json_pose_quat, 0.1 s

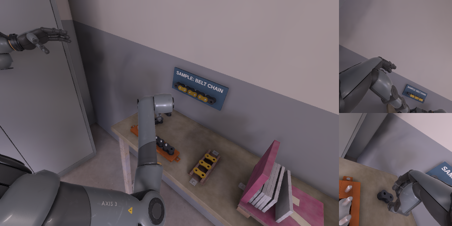R 653 -330 77, 25 -5 -97, 90 38 21, 35, tips 17 21 123, 26 73 125, 6 72 124, -13 40 66. L 628 126 365, -3 -98 -19, -92 10 -39, 96, tips 17 13 122, 29 -106 123, 6 -107 125, -18 -107 121. Base. Camera 33 -461 568, 80 10 -60, 20 -97 10
{"right": {"position": [0.653, -0.330, 0.077], "rotation": [0.117, 0.556, 0.822, 0.048], "gripper": 0.035, "thumb": [0.017, 0.021, 0.123], "index": [0.026, 0.073, 0.125], "middle": [0.006, 0.072, 0.124], "ring": [-0.013, 0.040, 0.066]}, "left": {"position": [0.628, 0.126, 0.365], "rotation": [0.357, 0.414, -0.650, 0.528], "gripper": 0.096, "thumb": [0.017, 0.013, 0.122], "index": [0.029, -0.106, 0.123], "middle": [0.006, -0.107, 0.125], "ring": [-0.018, -0.107, 0.121]}, "base": [0.000, 0.000, 0.000]}

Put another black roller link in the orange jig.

{"right": {"position": [0.673, -0.325, 0.068], "rotation": [0.107, 0.493, 0.863, 0.038], "index": [0.026, 0.072, 0.125]}}
